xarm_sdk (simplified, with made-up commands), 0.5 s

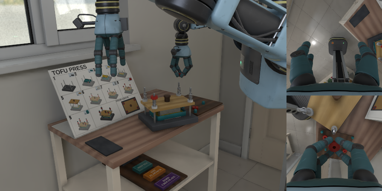R 292 -462 194, 0 0 -100, 89 -45 0, 4, tips 19 -10 131, 19 10 131, -19 10 131, -19 -9 131. L 495 86 347, 0 0 -100, 0 -100 0, 112, tips 19 66 131, 19 -66 131, -19 -66 131, -19 66 131. Base. Camera 335 778 489, 11 -95 -31, -99 -10 -3
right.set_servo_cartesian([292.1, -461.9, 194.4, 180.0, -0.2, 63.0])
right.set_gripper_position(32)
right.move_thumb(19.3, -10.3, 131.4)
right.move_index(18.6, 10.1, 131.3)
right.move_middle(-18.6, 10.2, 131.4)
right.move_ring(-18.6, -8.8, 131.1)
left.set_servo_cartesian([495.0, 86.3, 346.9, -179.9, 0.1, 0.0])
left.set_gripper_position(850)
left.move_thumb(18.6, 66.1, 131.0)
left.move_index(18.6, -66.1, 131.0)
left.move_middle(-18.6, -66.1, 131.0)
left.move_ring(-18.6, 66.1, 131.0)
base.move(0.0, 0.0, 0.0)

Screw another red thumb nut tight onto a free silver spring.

right.set_servo_cartesian([300.0, -446.1, 188.2, 180.0, -0.2, 63.0])
right.set_gripper_position(0)
right.move_thumb(19.0, -6.2, 130.0)
right.move_index(18.6, 4.1, 129.1)
right.move_middle(-18.6, 4.1, 129.1)
right.move_ring(-18.6, -4.4, 128.9)
left.set_servo_cartesian([495.2, 86.2, 346.7, -179.9, 0.1, 0.0])
